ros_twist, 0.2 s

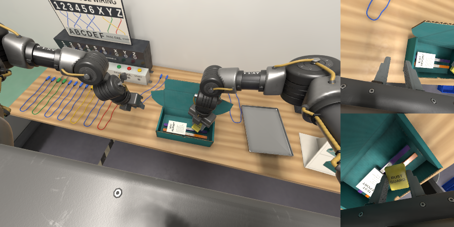R 471 -54 104, 0 0 -100, -50 -86 1, 39. L 473 235 179, 34 -21 -92, -7 -98 20, 30. Base. Camera 118 15 743, 52 10 -85, 20 -98 0

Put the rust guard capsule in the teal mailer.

right_twist: {linear: {x: 0.009, y: 0.004, z: -0.175}, angular: {x: 0.00, y: 0.00, z: 0.00}}
right_gripper: {position: 0.029}
left_twist: {linear: {x: 0.000, y: 0.000, z: 0.000}, angular: {x: 0.00, y: 0.00, z: 0.00}}
left_gripper: {position: 0.030}
cmd_vel: {linear: {x: 0.000, y: 0.000}, angular: {z: 0.00}}
